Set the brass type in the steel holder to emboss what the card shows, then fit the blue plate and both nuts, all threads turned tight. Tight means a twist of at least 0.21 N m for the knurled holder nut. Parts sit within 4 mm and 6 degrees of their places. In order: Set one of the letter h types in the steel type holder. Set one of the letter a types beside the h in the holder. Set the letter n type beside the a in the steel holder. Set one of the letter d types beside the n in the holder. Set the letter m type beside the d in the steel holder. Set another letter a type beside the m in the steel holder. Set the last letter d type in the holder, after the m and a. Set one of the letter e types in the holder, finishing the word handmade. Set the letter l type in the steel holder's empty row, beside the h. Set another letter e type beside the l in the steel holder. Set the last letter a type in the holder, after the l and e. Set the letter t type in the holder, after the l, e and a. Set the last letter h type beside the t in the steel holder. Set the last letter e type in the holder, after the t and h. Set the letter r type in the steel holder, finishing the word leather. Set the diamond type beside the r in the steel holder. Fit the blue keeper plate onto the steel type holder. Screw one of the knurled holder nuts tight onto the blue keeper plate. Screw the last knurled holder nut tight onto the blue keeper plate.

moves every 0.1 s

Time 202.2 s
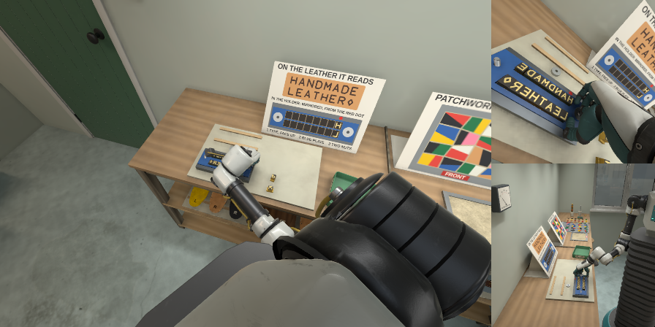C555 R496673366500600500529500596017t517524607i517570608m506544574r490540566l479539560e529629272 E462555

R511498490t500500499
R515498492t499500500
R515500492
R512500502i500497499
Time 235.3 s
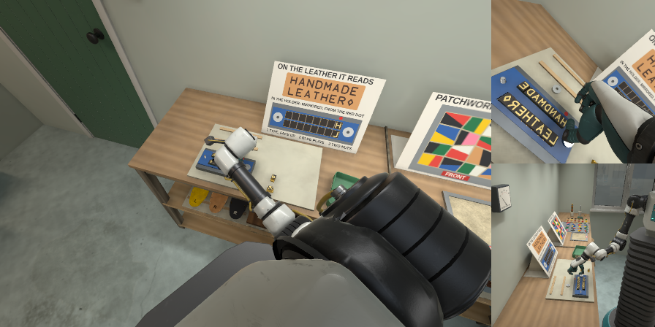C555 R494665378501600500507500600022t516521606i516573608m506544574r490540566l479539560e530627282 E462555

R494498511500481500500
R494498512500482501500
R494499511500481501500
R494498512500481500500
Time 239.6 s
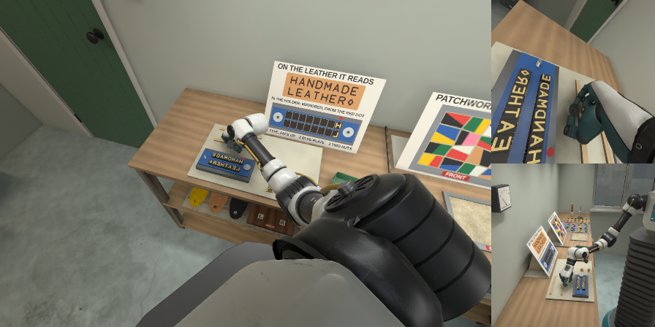C555 R484675393500600500426500567011t518528606i518565607m506544565r490541558l479540552e531618304 E462555

R487477491500509500500
R482480489500512500500
R480483488500515500500r499502499l500501499
R478485487500517500500
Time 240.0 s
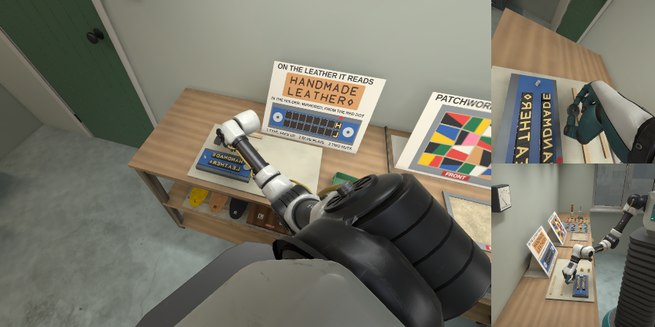C555 R477667389500600500437500578012t518528606i518565607m506545563r490542556l478541551e527621299 E462555

R477489487500518500500
R477494487500517499500
R477497487500517499500
R477499486500517500500
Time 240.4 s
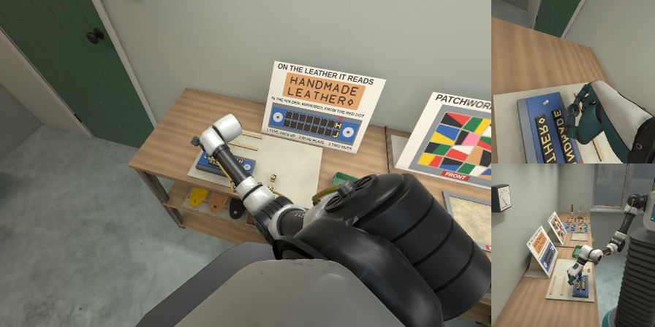C555 R470665385500600500456500590012t518528606i518565607m506545563r490543556l478542551e516623292 E462555

R477501486500517500500
R479501487500516500500
R482502489501514499500
R486505491501510499500
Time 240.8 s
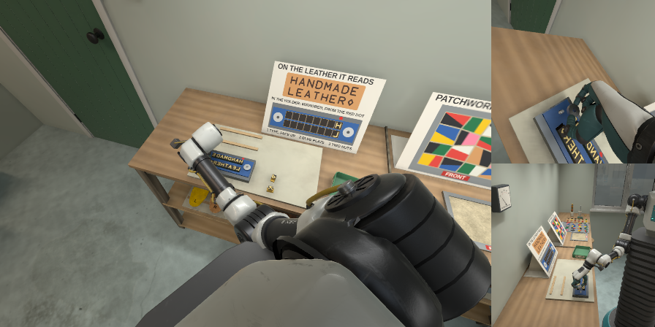C555 R461666380500600500478500598012t518528606i518565607m506545563r490543556l478542551e505622287 E462555

R491505494500506500500
R496502497500503500500
hold
hold
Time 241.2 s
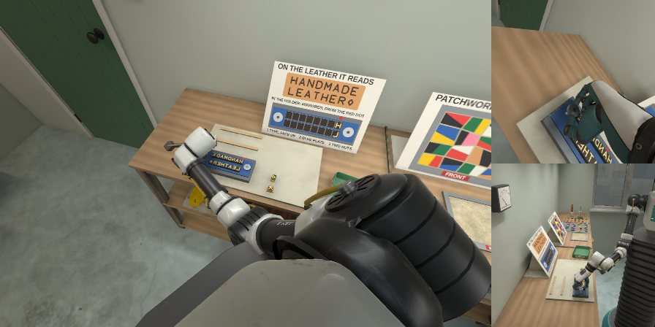C555 R458668378500600500486500599012t518528606i518565607m506545563r490543556l478542551e503621286 E462555

hold
R500500498
R501503498500501500500
R501505498
R500504499
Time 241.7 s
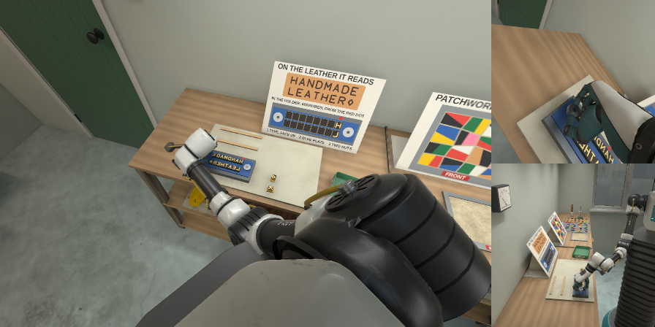C555 R458669378500600500487500599012t518528606i518565607m506545563r490543556l478542551e503621286 E462555

R500502499
R500501499
R500501499
R500501499
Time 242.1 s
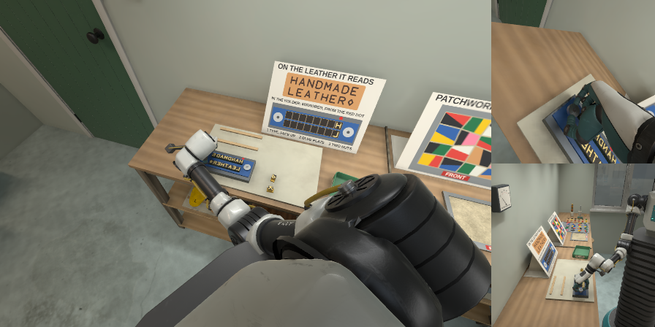C555 R458671378500600500487500599012t518529606i518565607m506545563r490543556l478542551e503621286 E462555

hold
hold
hold
R500500499500507501500
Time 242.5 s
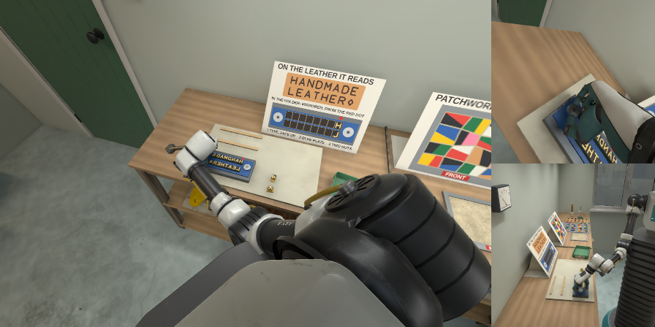C555 R458671378500600500488500599012t518528606i518565607m506545563r490543556l478542551e503621286 E462555

R500502499500514500500
R499502498500515500500
R499501498501513500500
R500500498500511500500
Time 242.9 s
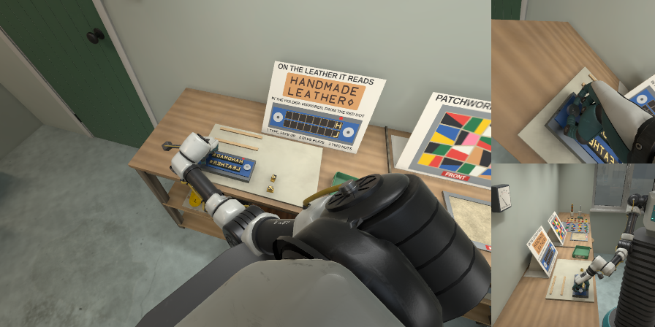C555 R458673378500600500506500600012t518528606i518565607m506545563r490543556l478542551e500620286 E462555

R500500498500511500500
R500500499500511500500
R500501498500511500500
R500501498500510500500
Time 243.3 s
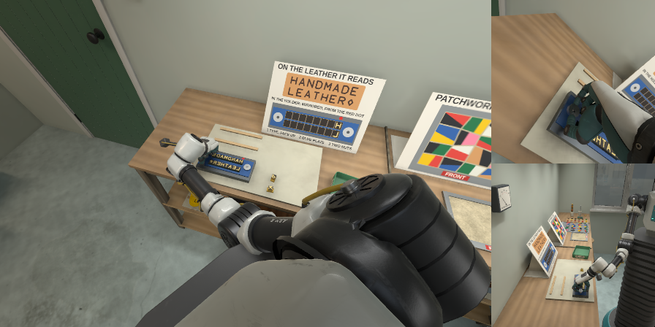C555 R458673379500600500523500597012t517529606i518565607m506545563r490543556l478542551e497619287 E462555

R500501498500510500500
hold
R500501499500503499500
hold
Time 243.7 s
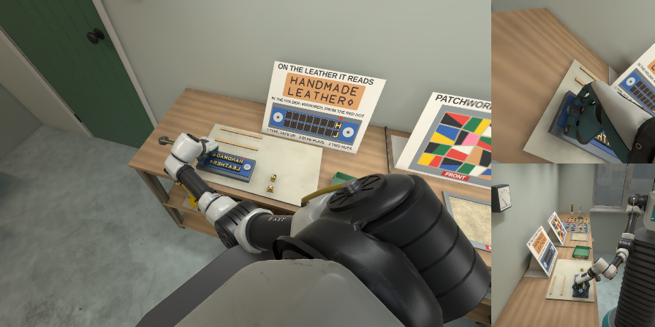C555 R458673379500600501530499595012t517529606i518565607m506545563r490543556l478542551e496617288 E462555

hold
Rt500505498i501495499
R499500500t500502500i500498500
R493500501t500499500i500501500
R488500503t500496501i500503500
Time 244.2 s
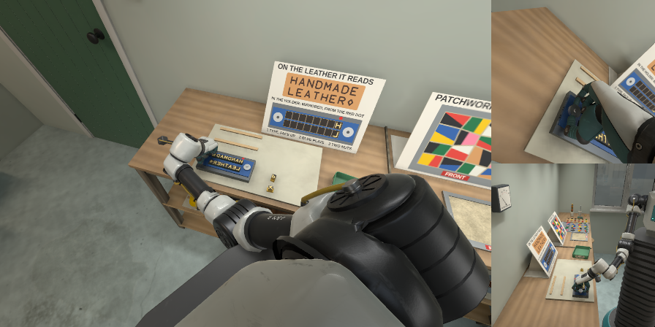C555 R456673379500600500530499595013t517528606i517566608m506545563r490543556l478542551e495617289 E462555

R487500499
R494499493t500498500m500500501r500500501l500500501
R504498491m500499505r500498504l500498504
R512498493i500501500m500500506r500499503l500499503
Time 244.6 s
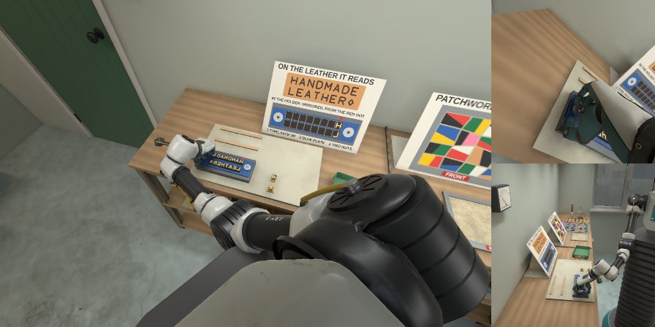C555 R455673377500600501530499595017t517525606i518569608m506544565r490542557l478541552e494616288 E462555

R516498492i499501500m500500506r500498506l501498505
R516499492499500500500m500499505
R514500501i499497499r500499504
R509499511l501500501
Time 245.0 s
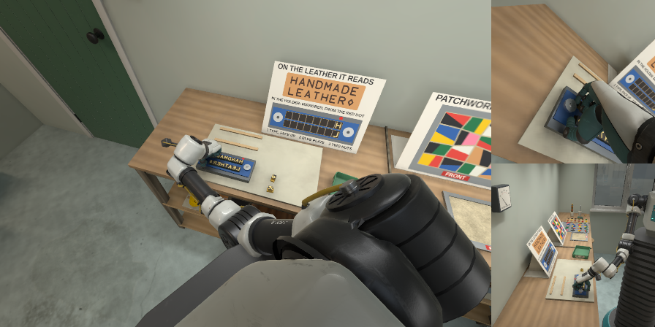C555 R461673377500600500530500595017t517525606i517570608m506543572r490540563l478539557e497619286 E462555

R498498513l500500501
R488498508m500500501r500500501l500500502
R484498506r500500502
R484497506r500500501
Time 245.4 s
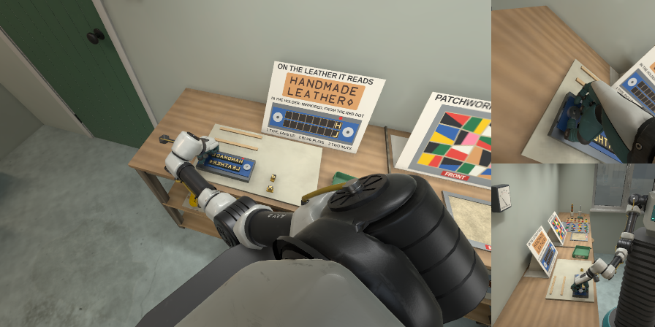C555 R457673381500600499530501595018t515523607i517569607m506543573r490540565l478539559e495616291 E462555

R487498499t503501499
R491498489t502501499
R501499485m500500501
R511498489t500500501
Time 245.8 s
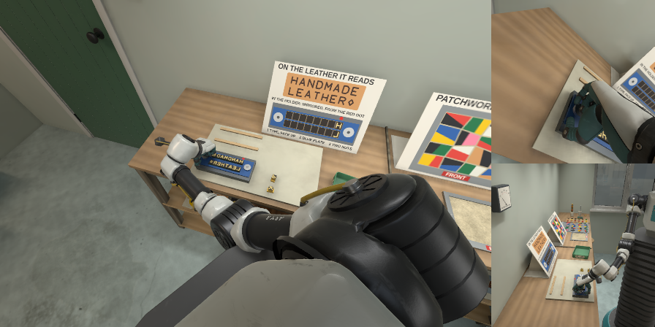C555 R455673377500600500530500595017t518524606i517570608m506543574r490540565l478539559e494616288 E462555

R515498492t499500500r500500501
R516499492i500499500
R513500500i500498500
R508499511i500497499
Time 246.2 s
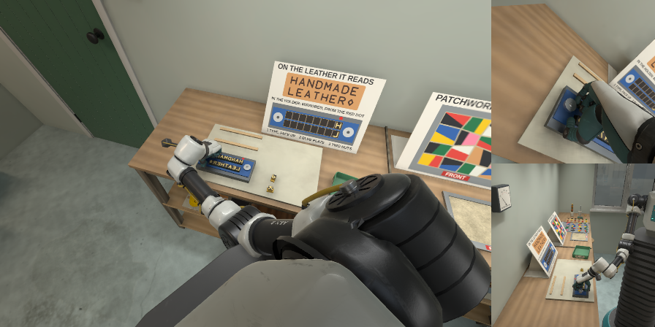C555 R461673377500600500530500595017t517524606i517570608m506543574r490540566l478539559e498619286 E462555

R498498514
R489498508i500499500
R484498505i500501500
R483498506t503501500
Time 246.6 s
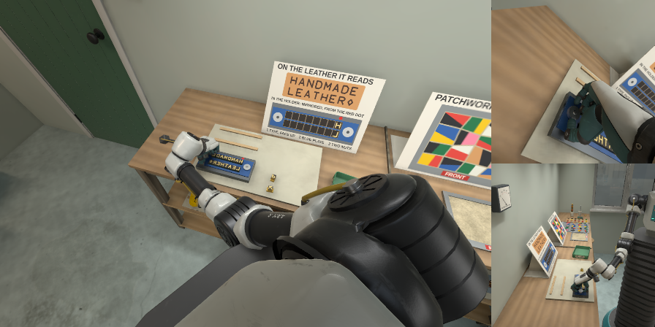C555 R457673381500600499530501595018t515523607i517569607m506543574r490540566l478539559e495616291 E462555

R486498499
R491498488t502502499
R502499485t501501500
R511498490t500500501
